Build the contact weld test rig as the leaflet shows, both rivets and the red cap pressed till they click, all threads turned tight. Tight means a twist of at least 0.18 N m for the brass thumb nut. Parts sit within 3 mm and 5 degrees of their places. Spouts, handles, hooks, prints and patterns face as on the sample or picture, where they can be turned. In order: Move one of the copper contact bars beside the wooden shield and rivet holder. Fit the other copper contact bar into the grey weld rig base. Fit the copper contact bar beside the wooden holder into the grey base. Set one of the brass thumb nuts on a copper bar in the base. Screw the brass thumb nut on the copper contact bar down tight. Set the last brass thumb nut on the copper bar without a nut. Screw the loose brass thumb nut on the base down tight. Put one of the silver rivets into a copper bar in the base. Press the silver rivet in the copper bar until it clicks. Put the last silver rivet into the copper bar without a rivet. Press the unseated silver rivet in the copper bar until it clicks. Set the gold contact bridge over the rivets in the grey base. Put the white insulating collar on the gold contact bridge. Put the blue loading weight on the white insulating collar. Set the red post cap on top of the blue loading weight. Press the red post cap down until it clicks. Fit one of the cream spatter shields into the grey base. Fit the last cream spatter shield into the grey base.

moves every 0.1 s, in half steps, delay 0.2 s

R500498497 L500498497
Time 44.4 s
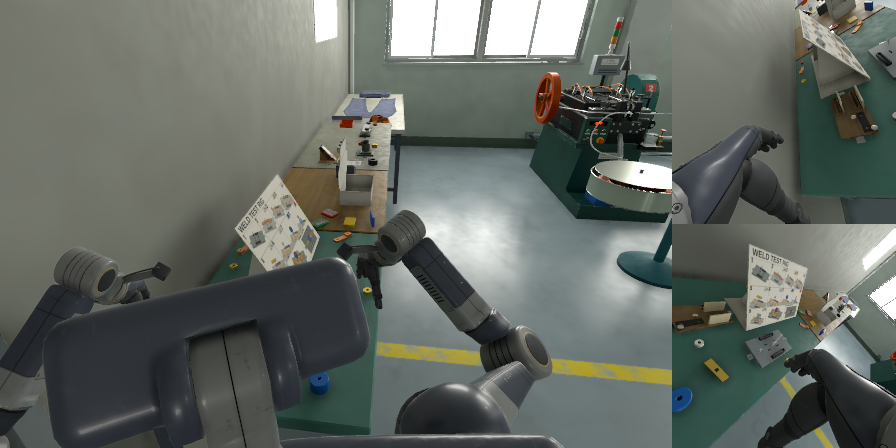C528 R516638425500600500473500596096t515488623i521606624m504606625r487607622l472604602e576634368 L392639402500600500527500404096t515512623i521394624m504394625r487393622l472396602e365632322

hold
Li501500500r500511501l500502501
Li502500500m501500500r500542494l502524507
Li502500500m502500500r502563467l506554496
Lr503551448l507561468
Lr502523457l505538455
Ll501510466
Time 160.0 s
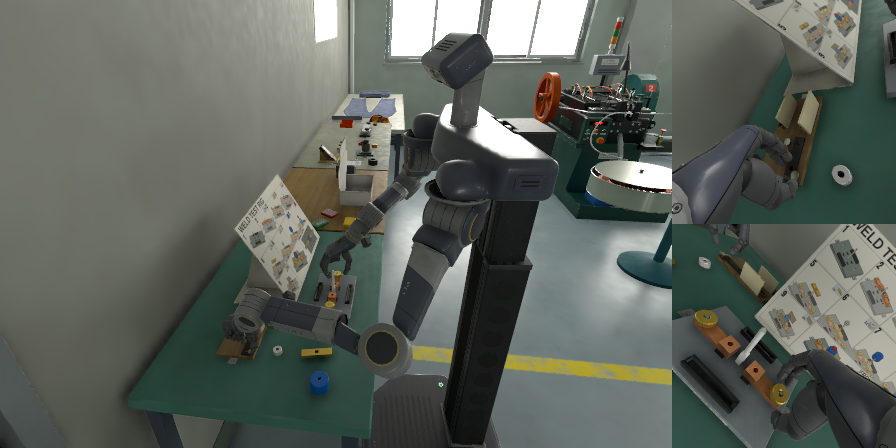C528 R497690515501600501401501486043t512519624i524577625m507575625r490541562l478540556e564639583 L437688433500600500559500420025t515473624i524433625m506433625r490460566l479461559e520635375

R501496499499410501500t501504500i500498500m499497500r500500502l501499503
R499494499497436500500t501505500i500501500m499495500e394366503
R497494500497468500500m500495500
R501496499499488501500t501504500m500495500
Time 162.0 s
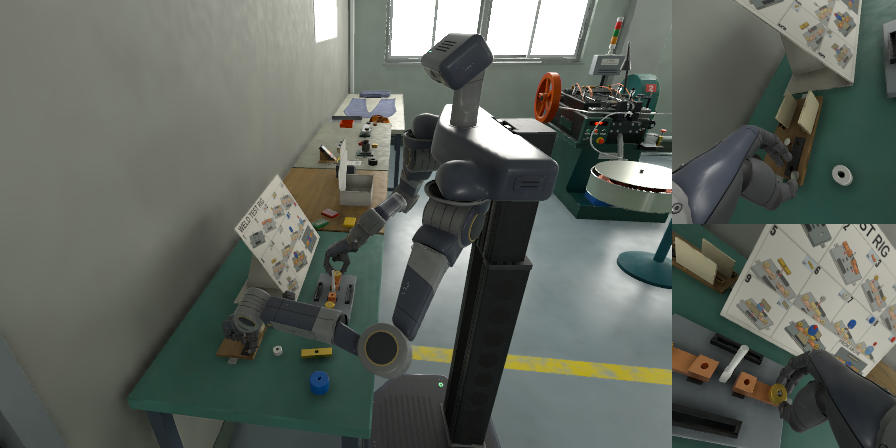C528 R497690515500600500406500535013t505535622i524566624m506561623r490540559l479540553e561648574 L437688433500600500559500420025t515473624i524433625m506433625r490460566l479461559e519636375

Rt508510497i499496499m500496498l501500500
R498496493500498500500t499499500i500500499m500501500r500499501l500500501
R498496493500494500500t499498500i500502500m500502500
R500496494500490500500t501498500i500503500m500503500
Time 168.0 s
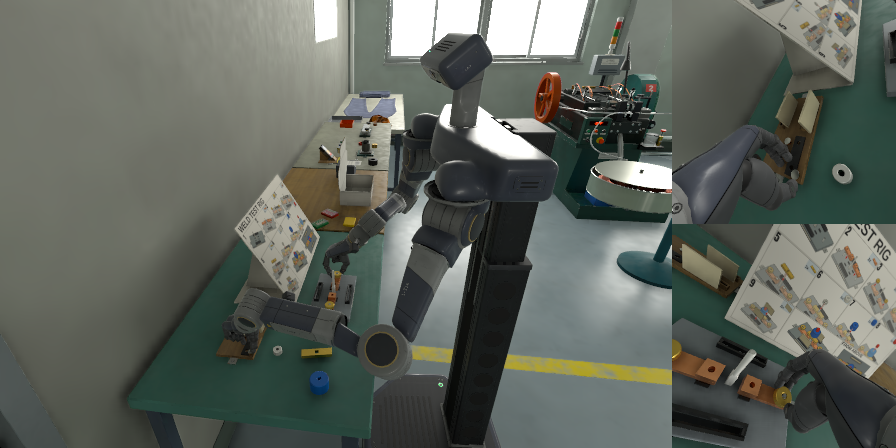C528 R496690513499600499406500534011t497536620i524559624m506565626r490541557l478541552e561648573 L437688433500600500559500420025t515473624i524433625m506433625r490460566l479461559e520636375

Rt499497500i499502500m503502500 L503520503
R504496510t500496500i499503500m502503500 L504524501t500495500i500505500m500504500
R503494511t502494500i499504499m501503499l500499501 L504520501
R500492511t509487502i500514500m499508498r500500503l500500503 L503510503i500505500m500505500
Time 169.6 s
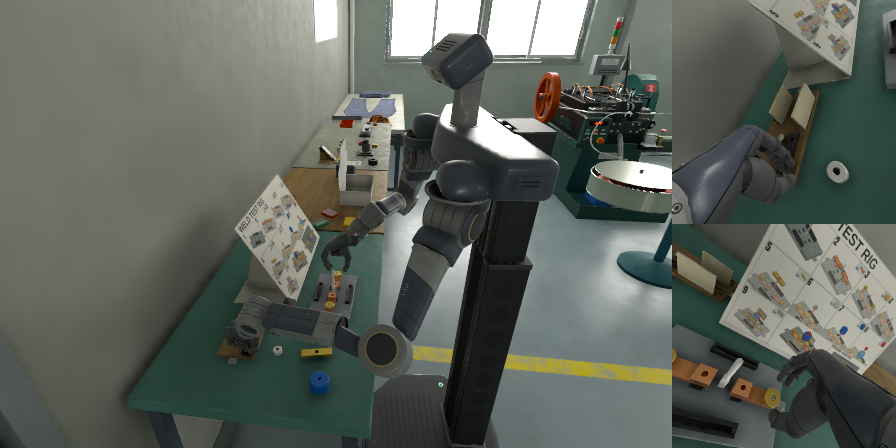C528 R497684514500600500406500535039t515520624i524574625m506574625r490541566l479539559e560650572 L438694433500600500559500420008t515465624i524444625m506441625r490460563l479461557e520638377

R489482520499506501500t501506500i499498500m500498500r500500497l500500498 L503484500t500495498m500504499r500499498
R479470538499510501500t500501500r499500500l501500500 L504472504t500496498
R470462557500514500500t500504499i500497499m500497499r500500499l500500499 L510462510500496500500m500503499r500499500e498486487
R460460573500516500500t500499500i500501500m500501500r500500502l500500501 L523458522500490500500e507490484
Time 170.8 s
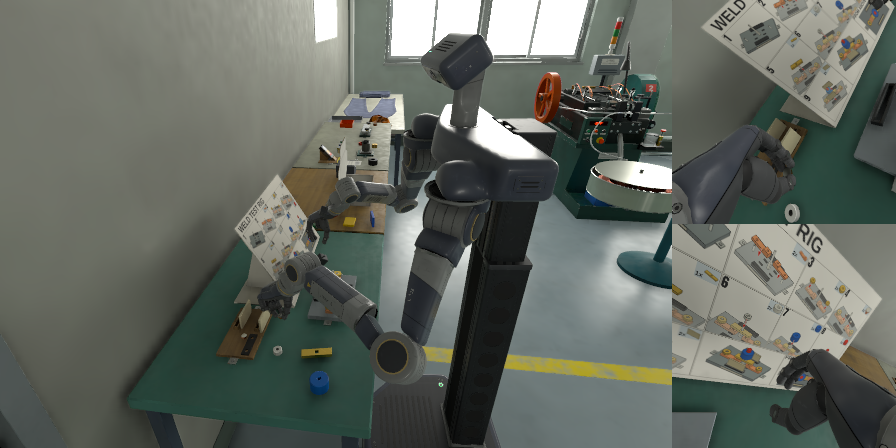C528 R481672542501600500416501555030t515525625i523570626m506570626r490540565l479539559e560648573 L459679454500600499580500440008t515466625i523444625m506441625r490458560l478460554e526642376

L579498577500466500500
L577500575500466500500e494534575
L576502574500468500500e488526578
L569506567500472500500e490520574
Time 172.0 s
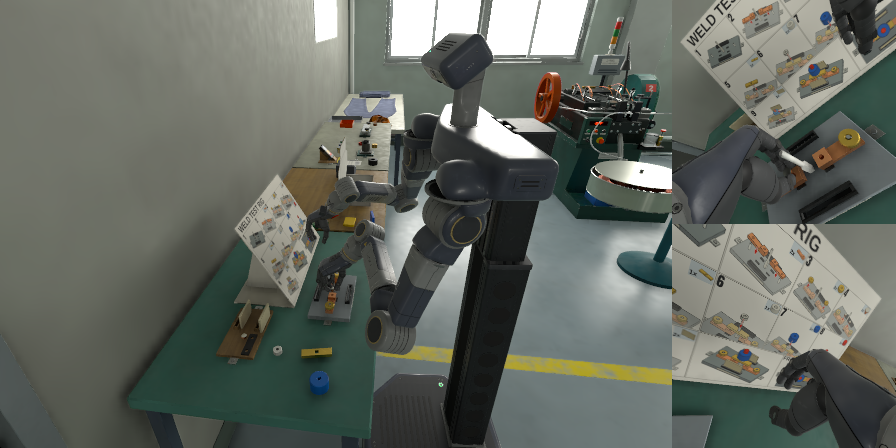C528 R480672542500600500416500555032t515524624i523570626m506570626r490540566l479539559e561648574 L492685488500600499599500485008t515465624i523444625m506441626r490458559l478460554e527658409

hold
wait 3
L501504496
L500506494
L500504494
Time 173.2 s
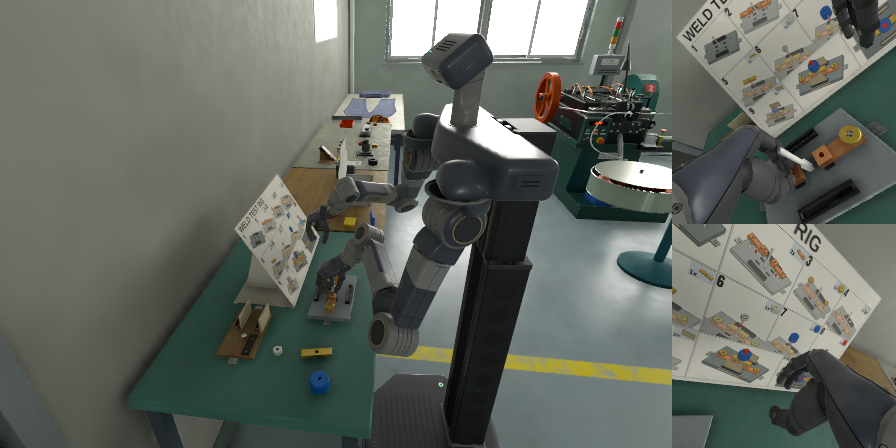C528 R480672542500600500416500555032t515524624i523570626m506570626r490540566l479539559e561648574 L492687487500600499599500485008t515465624i523444625m506441626r490458559l478460554e529658408

hold
L503502500501498501500
hold
L503504500
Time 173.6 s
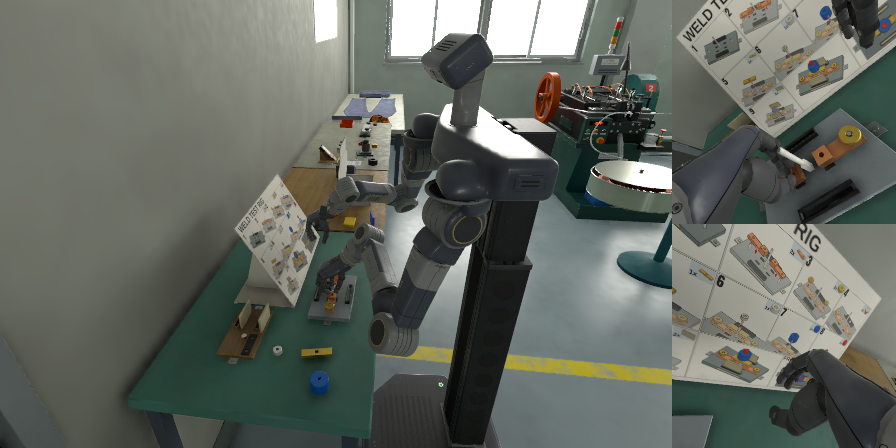C528 R480672542500600500416500555032t515524624i523570626m506570626r490540566l479539559e561648574 L492687487500600500599500485008t515466625i523444625m506441625r490458559l478460553e529658408

L501504499
L501506499
hold
L501502499
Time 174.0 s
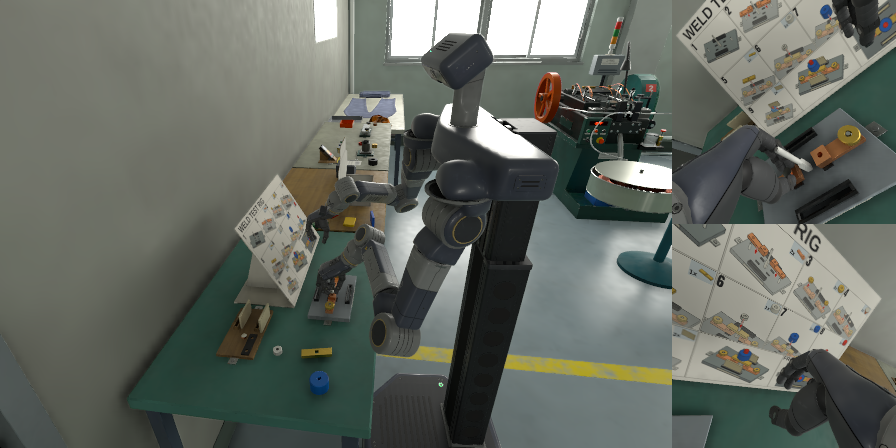C528 R480672542500600500416500555032t515524624i523570626m506570626r490540566l479539559e561648574 L492688487500600500599500485008t515466625i523444625m506441625r490458559l478460553e529659408

hold
hold
hold
Lt500497499i500501499m500502499
Lt500501500i500501500m500501500
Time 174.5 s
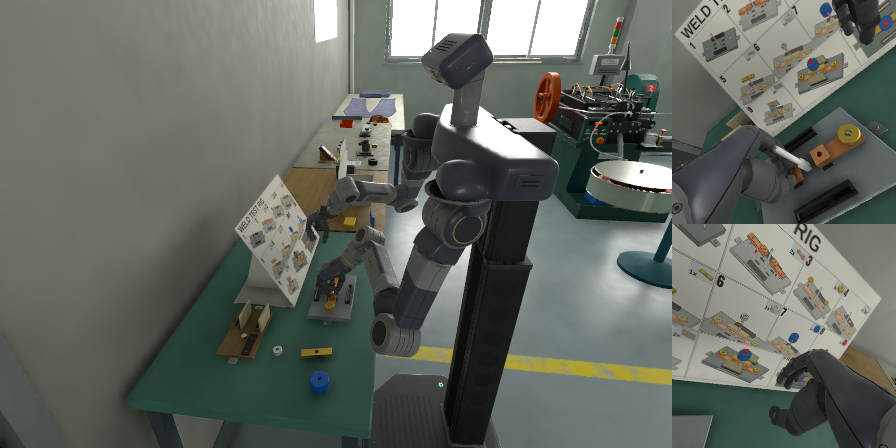C528 R480672542500600500416500555032t515524624i523570626m506570626r490540566l479539559e561648574 L492688487500600500599500485008t515466625i523444625m506441625r490458559l478460553e530659408

Lt500502500i500498500m500498500
Lt500502500i500497500m500497500
Lt500503500i500495500m500496500
Lt500506500i500491500m500493500r500500502l500500502
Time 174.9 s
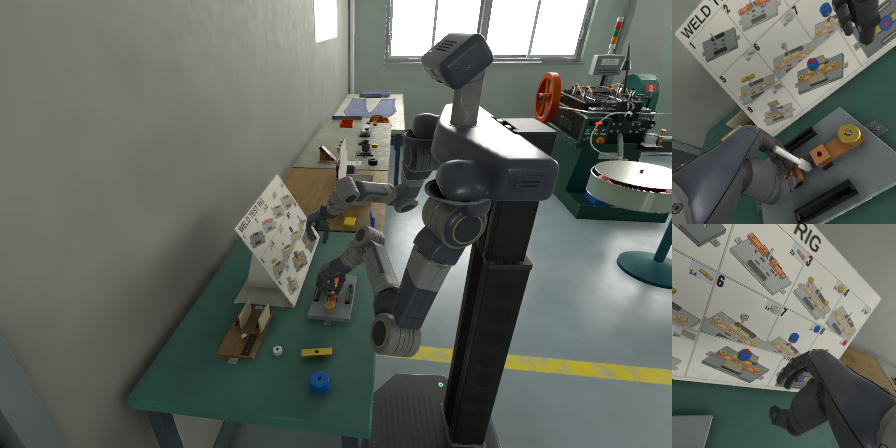C528 R480672542500600500416500555032t515524624i523570626m506570626r490540566l479539559e561648574 L492688487500600500599500485010t515468625i524444625m507441625r490458559l478460553e530659408

Lt500504500m500495500r500500503l500501504
Lr500500504
Li500498500l501501503
Lr500500502
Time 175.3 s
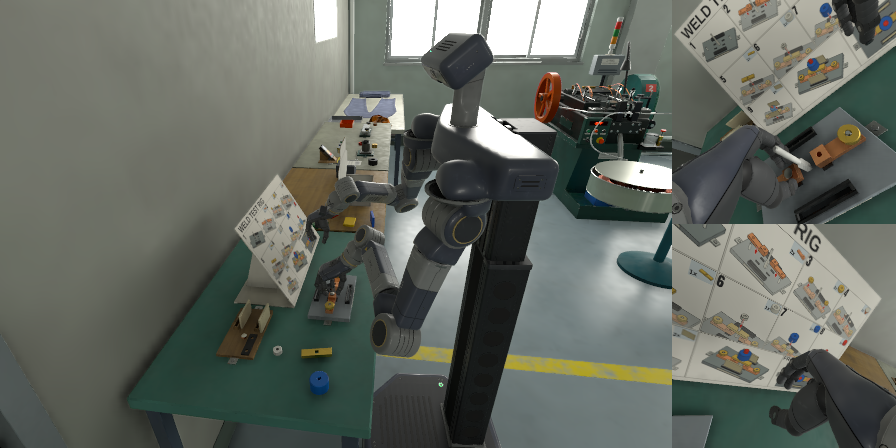C528 R480672542500600500416500555032t515524624i523570626m506570626r490540566l479539559e561648574 L492688487500600500599500485023t515473625i523436625m507434625r490458561l478460555e530659408

Lr500500502l501500502
hold
L501498499l500500501
Lr500501501
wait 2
L503490500r500501501
L499482499
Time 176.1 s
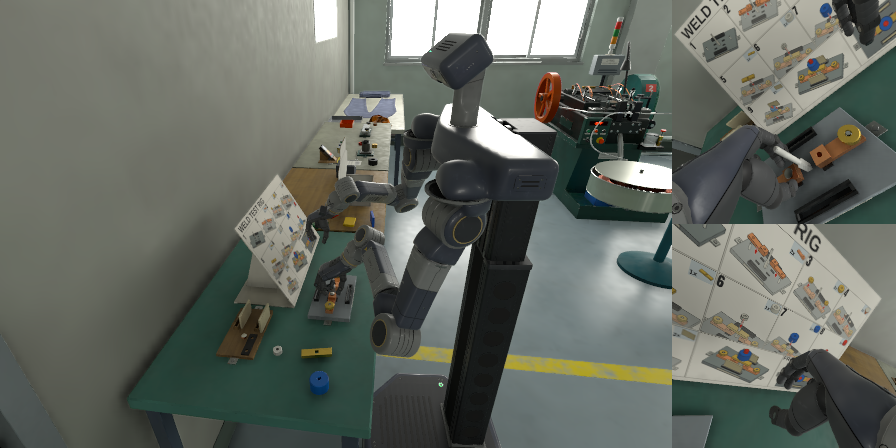C528 R480672542500600500416500555032t515524624i523570626m506570626r490540566l479539559e561648574 L492688487500600500599500485024t515473625i523434625m507434625r490459565l479461559e530659408

L482486499
L467496499501500499500
L476502499
L493504499
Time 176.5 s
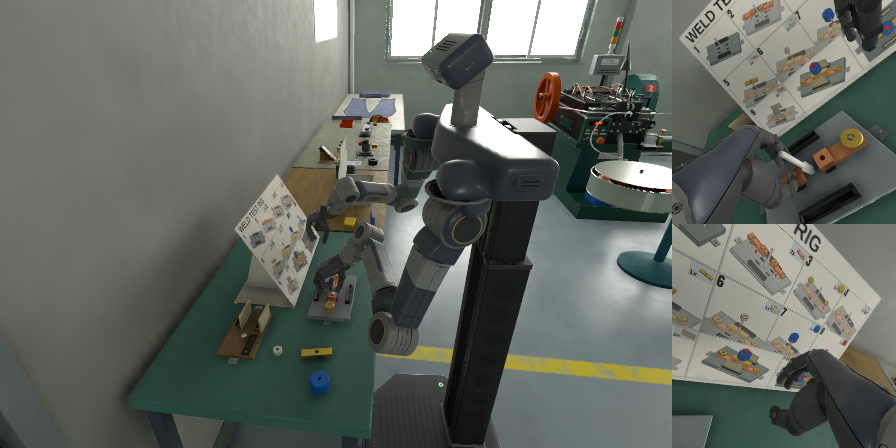C528 R480672542500600500416500555032t515524624i523570626m506570626r490540566l479539559e561648574 L490686488500600500599500485024t515473625i523434625m507434625r490460566l479461559e528658409

L501504499
L504506499
L501510499e499498496
L500512497
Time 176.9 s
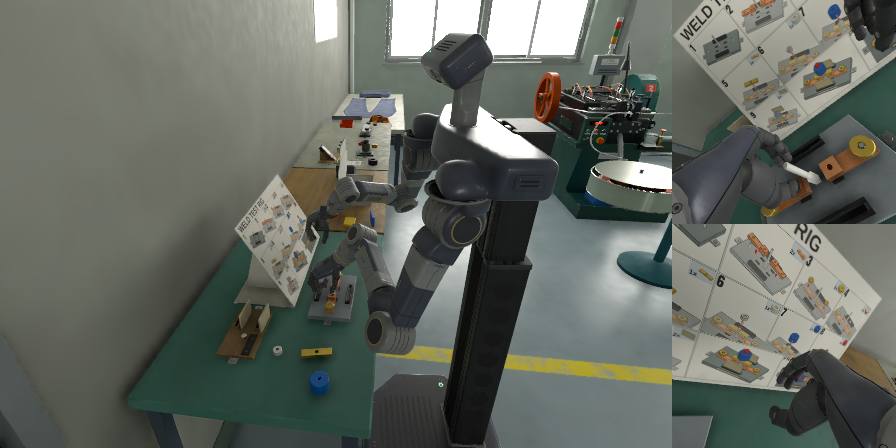C528 R480672542500600500416500555032t515524624i523570626m506570626r490540566l479539559e561648574 L487687488500600501599500485024t515473625i523434625m507433625r490460566l479461559e527658409

L500518497
L500524497
L499530499
L499536499
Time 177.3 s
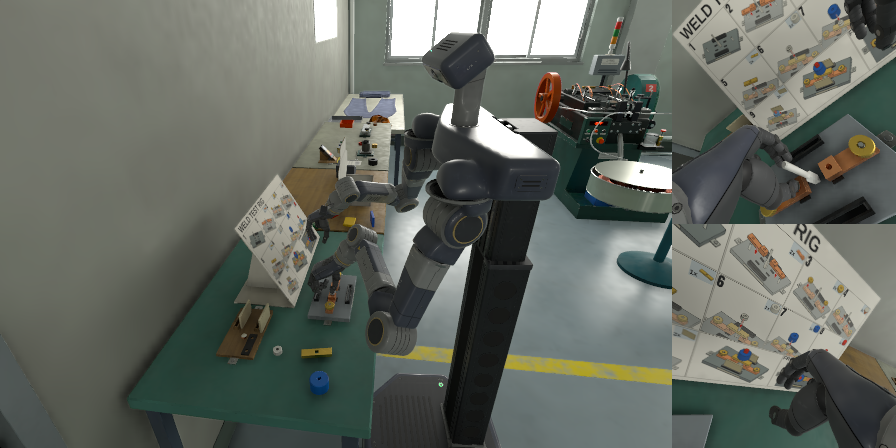C528 R480672542500600500416500555032t515524624i523570626m506570626r490540566l479539559e561648574 L487687488500600501599500485025t515473624i523434625m507433625r490460566l479461559e527657408

L499540499t501499500
L497544497
Lt502499501
hold
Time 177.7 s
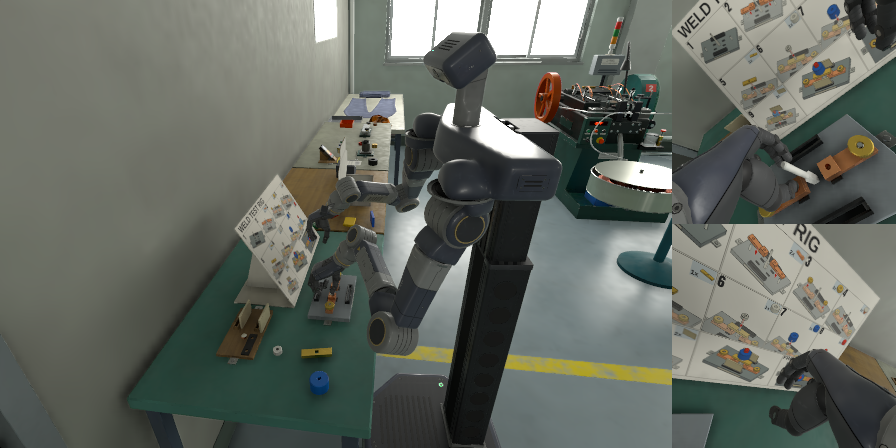C528 R481672542500600500416500555032t515524624i523570626m506570626r490540566l479539559e561648574 L487688488501600502599499485025t514473624i523434625m507433625r490460566l479461559e527657408

hold
R496498510 L499528496t503499502
R497494520 L500514497
R499494533 L501502499t502500502
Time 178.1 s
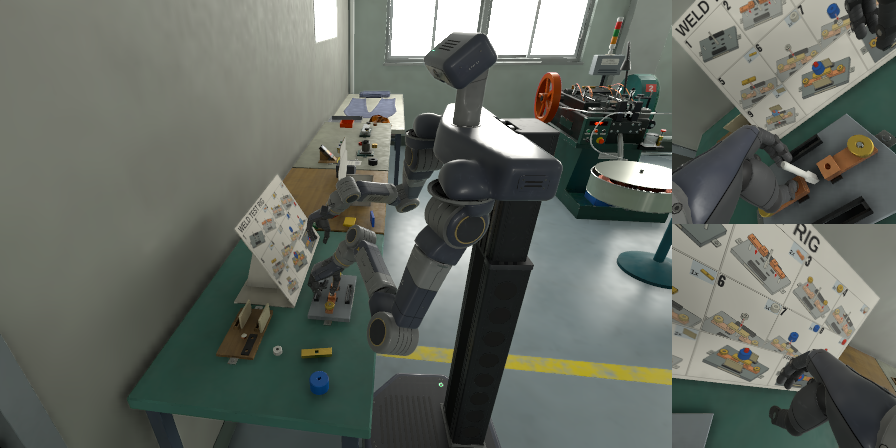C528 R481672542500600500416500555032t515524624i523570626m506570626r490540566l479539559e561648574 L487688488502600502599498485024t514473623i523434625m507433625r490460566l479461559e527657408

R502494544 L501488499i500499500
R505496547 L501478499t501500501
R506500542 L497468494t499501500e482490499
R506504531 L477464480t499501499
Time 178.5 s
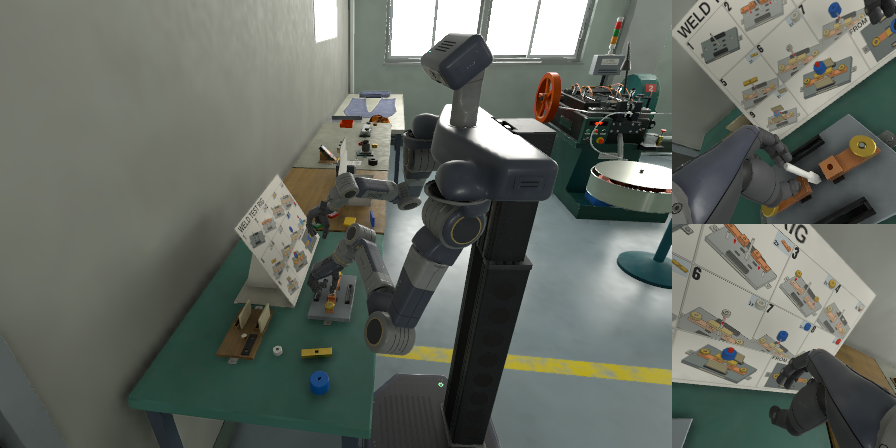C528 R480671551500600500417501555032t515524624i523570626m506570626r490540566l479539559e565647576 L487686488502600501599499485024t516473625i523433625m507433625r490460566l479461559e527658409

R504504518 L451462464
R502502510 L431464450t499500499
R501502504 L420468442
L417472439e480476463
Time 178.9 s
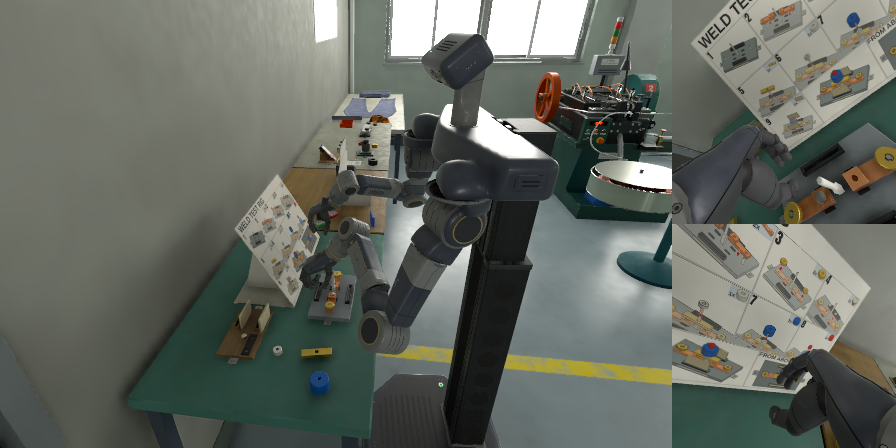C528 R481672557500600500416500555032t515524624i523570626m506570626r490540566l479539559e570645577 L480678482500600500599500485025t516473625i523433625m507434625r490460566l479461559e523655407

L417476439e477474464
L416482437499500501500e480476466
L414490439e484478471
L414498439e486478475
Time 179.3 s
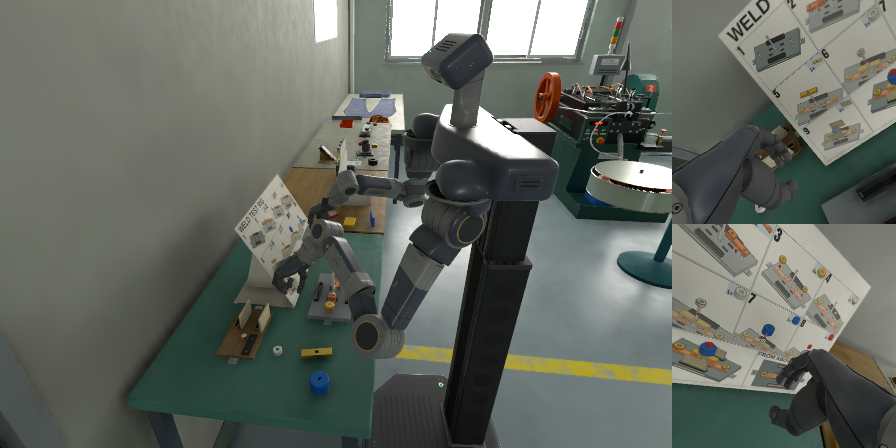C528 R481672557500600500416500555032t515524624i523570626m506570626r490540566l479539559e571645577 L461673469501600500599500485025t515473624i523433625m507433625r490460566l479461559e519650399

L414510439e488480478
L419526440e491484483
L427540446
L446548458
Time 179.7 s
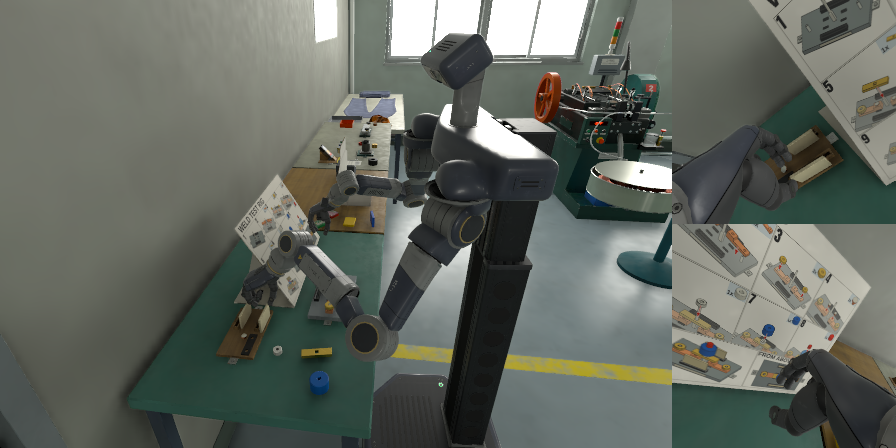C528 R481672557500600500416500555032t515524624i523570626m506570626r490540566l479539559e571645577 L442674456501600500599499485025t515473624i523433625m507433625r490460566l479461559e515646393

L464550474
L483542486
L494532494
L500520497
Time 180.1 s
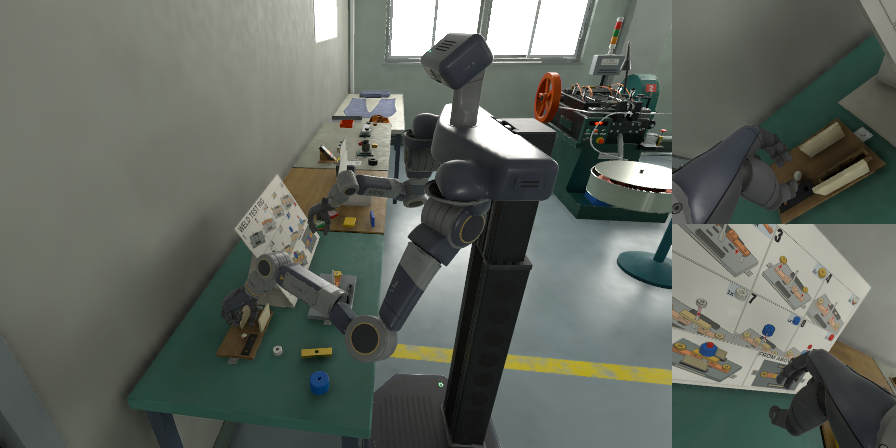C528 R481672557500600500416500555032t515524624i523570626m506570626r490540566l479539559e571645577 L430684448501600500599499485025t515473624i523433625m507433625r490460566l479461559e515645392

L501510499
hold
hold
hold
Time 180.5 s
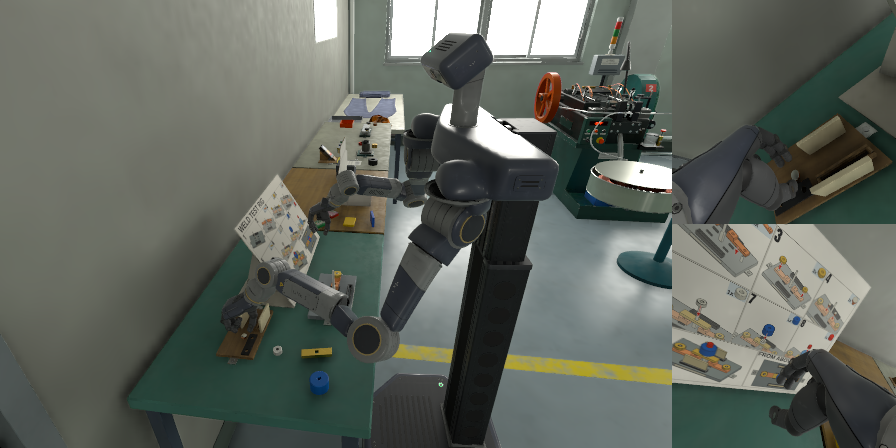C528 R481672557500600500416500555032t515524624i523570626m506570626r490540566l479539559e571645577 L430688448500600500599500485025t515473624i523433625m507433625r490460566l479461559e516646393

L503504500
L501510499
L501520499
L501526499t500496500i500503500m500504500
L501522499t500495500i500504500m500505500
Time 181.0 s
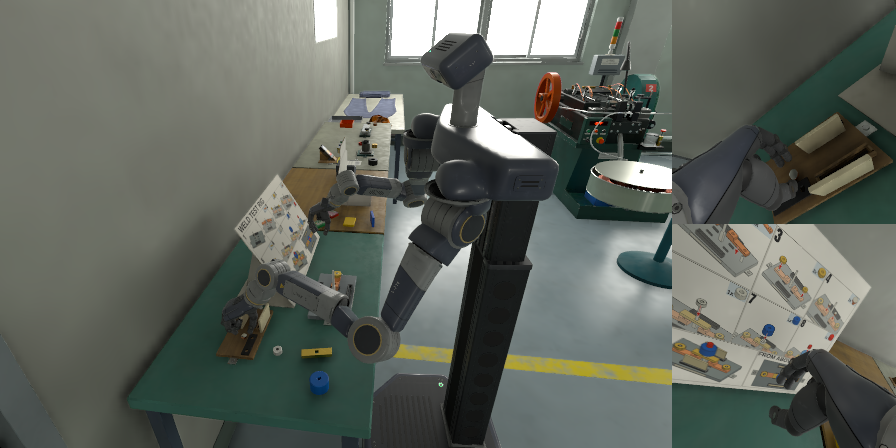C528 R481672557500600500416500555032t515524624i523570626m506570626r490540566l479539559e571645577 L430690448500600500599500485025t515473624i523433625m507433625r490460566l479461559e516646393

L503512500i500504500m500505500
Lt500496500i500504500m500505500
Lt500496500i500504500m500505500
Lt500501500i500504500m500505500
